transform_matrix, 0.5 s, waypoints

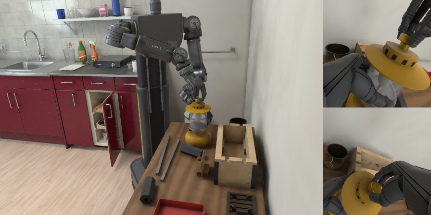R 589 -7 223, -2 0 -100, 92 39 -2, 20, tips 11 26 104, 20 59 105, 5 59 105, -8 34 49, -18 34 44. L 585 1 120, 68 -57 -46, -65 -76 -1, 74, tips 13 3 105, 18 -85 106, 4 -83 106, -10 -79 102, -23 -79 90. Base. Camera 1563 -507 624, -88 30 -37, 34 94 -5
right matrix: -0.393 0.920 -0.018 0.589 0.920 0.393 -0.003 -0.007 0.004 -0.018 -1.000 0.223; gripper: 0.020; thumb: 0.011 0.026 0.104; index: 0.020 0.059 0.105; middle: 0.005 0.059 0.105; ring: -0.008 0.034 0.049; little: -0.018 0.034 0.044
left matrix: 0.348 -0.650 0.676 0.585 -0.307 -0.760 -0.573 0.001 0.886 -0.008 -0.464 0.120; gripper: 0.074; thumb: 0.013 0.003 0.105; index: 0.018 -0.085 0.106; middle: 0.004 -0.083 0.106; ring: -0.010 -0.079 0.102; little: -0.023 -0.079 0.090
base: 0.000 0.000 0.000

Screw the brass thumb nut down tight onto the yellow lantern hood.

right matrix: 0.355 0.935 0.002 0.590 0.935 -0.355 -0.003 -0.005 -0.003 0.003 -1.000 0.223; gripper: 0.006; thumb: 0.013 0.029 0.103; index: 0.020 0.056 0.105; middle: 0.005 0.057 0.105; ring: -0.008 0.035 0.048; little: -0.018 0.035 0.044
left matrix: 0.351 -0.649 0.675 0.586 -0.306 -0.761 -0.572 0.002 0.885 -0.006 -0.466 0.117; gripper: 0.059; thumb: 0.008 -0.014 0.105; index: 0.017 -0.081 0.107; middle: 0.004 -0.076 0.105; ring: -0.011 -0.077 0.103; little: -0.024 -0.081 0.089
